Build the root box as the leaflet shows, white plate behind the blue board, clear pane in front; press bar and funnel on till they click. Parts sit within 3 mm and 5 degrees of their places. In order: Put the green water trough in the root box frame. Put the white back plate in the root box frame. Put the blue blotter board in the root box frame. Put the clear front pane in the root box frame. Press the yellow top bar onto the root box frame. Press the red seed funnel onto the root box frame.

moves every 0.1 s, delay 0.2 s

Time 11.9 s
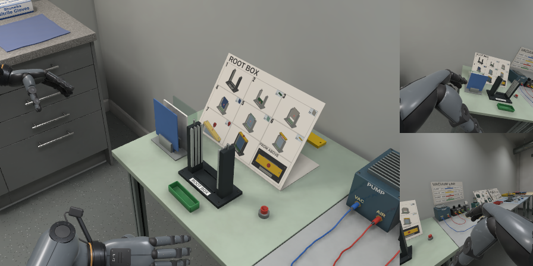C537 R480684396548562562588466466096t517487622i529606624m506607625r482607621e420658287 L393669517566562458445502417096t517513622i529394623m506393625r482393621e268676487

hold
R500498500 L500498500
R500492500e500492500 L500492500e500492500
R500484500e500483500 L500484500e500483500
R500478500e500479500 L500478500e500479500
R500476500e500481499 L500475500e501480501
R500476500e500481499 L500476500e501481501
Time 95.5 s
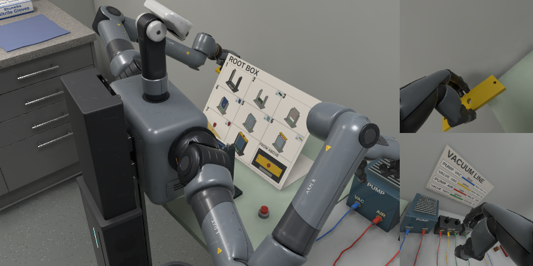C537 R598657421524597504596476512054t517511624i527581625m506582625r487540566e521673361 L534714631513598515420519443037t516482624i526428624m506428624r487459558e424643594

hold
B497500500
B490500499
B480500499
L497497498 B468500498
B458500497
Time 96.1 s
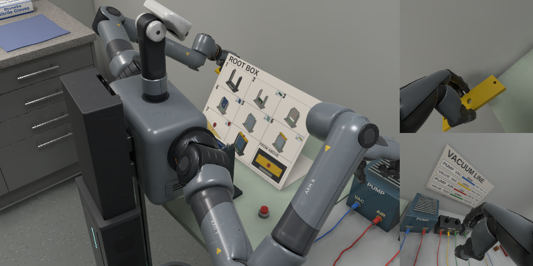C537 R597657420523597504596476512054t517511624i527581625m506582625r487540566e520673360 L534715631512598515420519443037t516482624i526428624m506428624r487458557e423643593

B451500496
B444500496
B438500495
B435500495
B434500495
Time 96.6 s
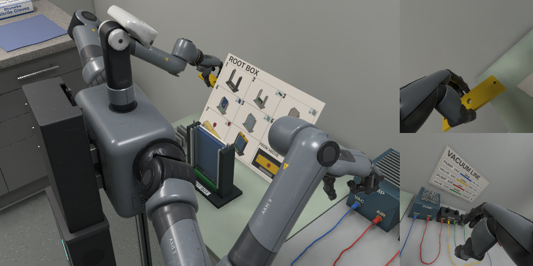C537 R575657407524597504596476511054t517511624i527581625m506582625r487540566e498673348 L514714618513598515420519444037t516482624i526428624m506428624r487458557e403643582

B435500496
Lt507457483r500499499 B438501496
B442501496
B449500497
B457500499
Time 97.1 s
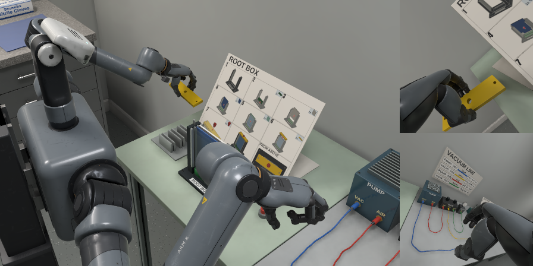C537 R543657387524597504597476509054t517511624i527581625m506582625r487540566e465673330 L485714599513598514419519445037t516482624i526428624m506428624r486458557e374643565

B465500498
B475500498
B487500500
hold
hold
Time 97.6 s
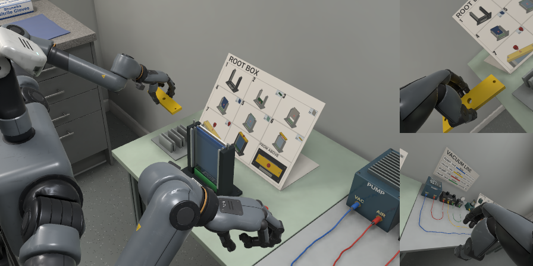C537 R522657375524597504597476508054t517511624i527581625m506582625r487540566e444673319 L467714588514598514418519446037t518482624i526428624m506429624r486457556e356643555

hold
hold
hold
hold
hold
